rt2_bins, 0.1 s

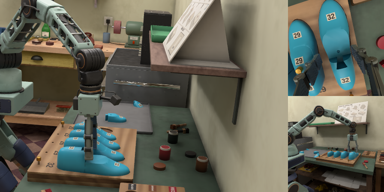R 459 -450 98, 5 0 -100, -1 -100 0, 72. Base. Camera 593 -1533 573, 2 97 -26, 100 0 8

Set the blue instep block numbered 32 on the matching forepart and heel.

0 125 139 142 128 128 128 121 128 128 128
